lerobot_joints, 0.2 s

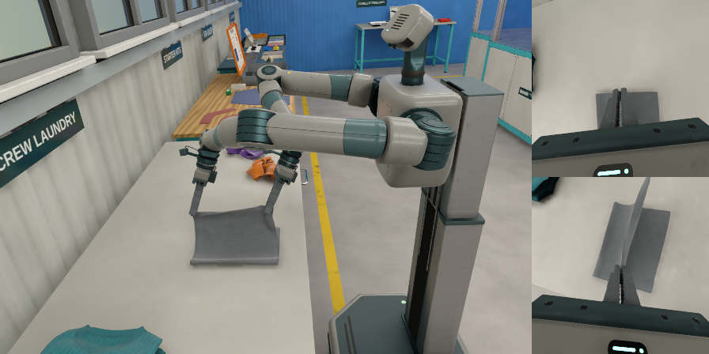R joints 99 17 -115 131 49 -66 123, 505 31 943, 42 27 -87, 12 -96 -24, 4. L joints 100 2 -121 70 86 -69 73, 768 24 943, 34 22 -92, 8 -98 -20, 6. Torso joints 737. Base. Camera 413 1127 1632, 7 -89 -46, -100 -5 -6
{"right_j1.pos": 98.8, "right_j2.pos": 16.9, "right_j3.pos": -115.1, "right_j4.pos": 130.6, "right_j5.pos": 48.7, "right_j6.pos": -66.1, "right_j7.pos": 122.9, "right_grip.pos": 3, "left_j1.pos": 99.9, "left_j2.pos": 2.0, "left_j3.pos": -120.6, "left_j4.pos": 69.9, "left_j5.pos": 85.7, "left_j6.pos": -69.2, "left_j7.pos": 72.9, "left_grip.pos": 4, "t1.pos": 737.0, "forward.pos": 0.0, "left.pos": 0.0, "turn_left.pos": 0.0}

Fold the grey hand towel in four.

{"right_j1.pos": 95.4, "right_j2.pos": 22.4, "right_j3.pos": -118.2, "right_j4.pos": 132.5, "right_j5.pos": 40.9, "right_j6.pos": -63.0, "right_j7.pos": 122.3, "right_grip.pos": 0, "left_j1.pos": 96.5, "left_j2.pos": -4.0, "left_j3.pos": -121.8, "left_j4.pos": 62.8, "left_j5.pos": 85.5, "left_j6.pos": -71.2, "left_j7.pos": 73.0, "left_grip.pos": 5, "t1.pos": 735.9, "forward.pos": 0.0, "left.pos": 0.0, "turn_left.pos": 0.0}
